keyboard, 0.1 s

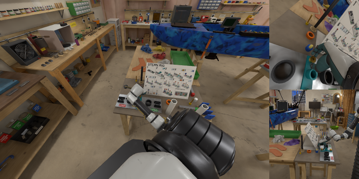R 45 645 519, 0 100 0, 38 0 92, 30, tips 11 26 124, 24 71 125, 6 70 125, -10 41 61, -22 40 54. Base. Head -41 47. Camera 1546, 0 73 68, 100 0 0

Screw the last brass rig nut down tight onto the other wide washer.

> a1 x5 thumb -1 -1 0 middle 0 1 0
